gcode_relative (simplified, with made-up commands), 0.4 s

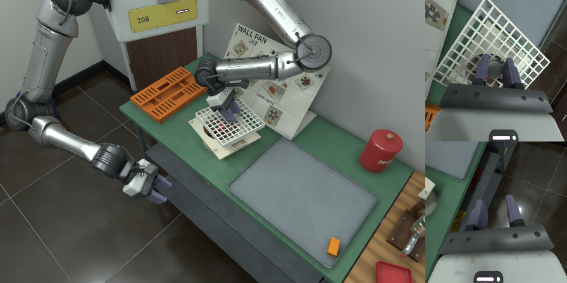R 485 -168 168, 45 62 -64, 81 -58 1, 38. L 285 147 175, 43 36 -83, 64 -77 0, 29. Base. Camera 959 -219 958, -58 25 -77, 40 92 0

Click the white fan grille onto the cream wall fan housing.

T2 G91 G1 X-30.1 Y-11.8 Z-11.6 A0.1 B0.1 C-0.6 S21.4
